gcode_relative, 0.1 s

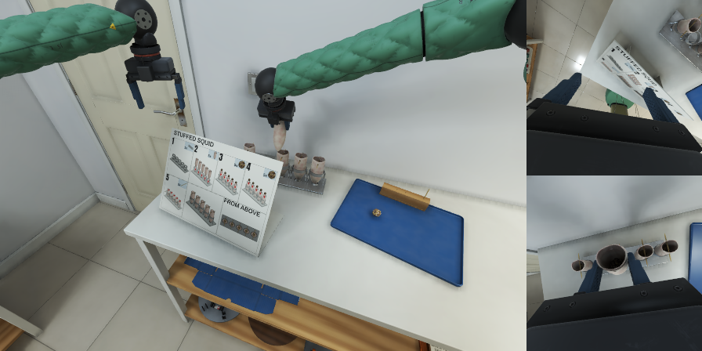R 899 -57 260, 52 -19 -83, -34 -94 0, 44. L 806 300 374, 0 0 -100, 0 -100 0, 110. Base. Camera 152 3 641, 77 0 -63, 0 -100 0

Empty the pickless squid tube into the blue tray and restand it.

T1 G91 G1 X10.2 Y13.8 Z-2.7 A-0.7 B-2.2 C0.0 S34.3
